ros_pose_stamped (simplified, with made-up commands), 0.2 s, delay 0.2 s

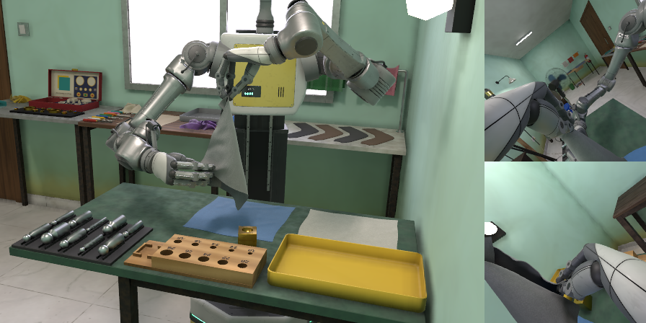R 668 -169 957, -2 99 -13, 100 2 0, 0, tips 17 43 135, 26 55 136, 6 52 136, -11 51 132. L 626 -125 1144, -14 -39 -91, 30 86 -42, 0, tips 17 -41 135, 25 -50 134, 7 -53 137, -11 -52 132. Base. Camera 1780 -116 1303, -96 3 -28, 2 100 2
right_pose: {position: {x: 0.6680, y: -0.1688, z: 0.9569}, orientation: {x: -0.526, y: -0.537, z: -0.462, w: 0.470}}
right_gripper: {position: 0.0000}
right_thumb: {thumb_x: 0.0172, thumb_y: 0.0429, thumb_z: 0.1349}
right_index: {index_x: 0.0263, index_y: 0.0545, index_z: 0.1357}
right_middle: {middle_x: 0.0061, middle_y: 0.0519, middle_z: 0.1355}
right_ring: {ring_x: -0.0112, ring_y: 0.0515, ring_z: 0.1318}
left_pose: {position: {x: 0.6262, y: -0.1246, z: 1.1442}, orientation: {x: -0.166, y: -0.963, z: 0.211, w: 0.038}}
left_gripper: {position: 0.0000}
left_thumb: {thumb_x: 0.0169, thumb_y: -0.0415, thumb_z: 0.1352}
left_index: {index_x: 0.0248, index_y: -0.0496, index_z: 0.1341}
left_middle: {middle_x: 0.0072, middle_y: -0.0533, middle_z: 0.1368}
left_ring: {ring_x: -0.0110, ring_y: -0.0517, ring_z: 0.1317}
base: {forward: 0.0000, left: 0.0000, turn_left: 0.000}

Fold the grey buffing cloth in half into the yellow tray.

right_pose: {position: {x: 0.6629, y: -0.1959, z: 0.9584}, orientation: {x: -0.561, y: -0.553, z: -0.443, w: 0.428}}
right_thumb: {thumb_x: 0.0196, thumb_y: 0.0627, thumb_z: 0.1273}
right_index: {index_x: 0.0223, index_y: 0.0424, index_z: 0.1312}
right_middle: {middle_x: 0.0058, middle_y: 0.0464, middle_z: 0.1326}
right_ring: {ring_x: -0.0112, ring_y: 0.0518, ring_z: 0.1317}
left_pose: {position: {x: 0.6287, y: -0.1320, z: 1.1388}, orientation: {x: -0.094, y: -0.973, z: 0.210, w: 0.020}}
left_thumb: {thumb_x: 0.0188, thumb_y: -0.0569, thumb_z: 0.1305}
left_index: {index_x: 0.0235, index_y: -0.0447, index_z: 0.1323}
left_middle: {middle_x: 0.0064, middle_y: -0.0474, middle_z: 0.1339}
base: {forward: 0.0000, left: 0.0001, turn_left: 0.000}
